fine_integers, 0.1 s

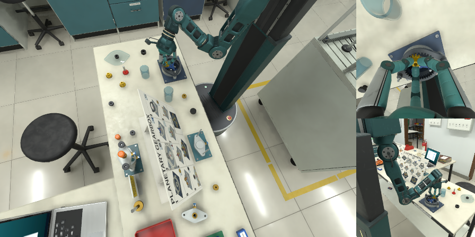R 382 -160 75, 2 1 -100, -93 -37 -2, 10, tips 0 -14 152, 12 7 151, -12 7 151. Base. Camera 681 379 787, -24 -29 -93, -86 51 6
38245,-15994,7465,-25846,17597,-146,1048,0,-1366,15203,1163,672,15132,-1172,677,15144,0,0,0

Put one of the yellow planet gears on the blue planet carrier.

38247,-15999,6558,-25848,17597,-157,22,0,-238,14660,-54,-138,14446,120,-218,14349,-2,0,-1
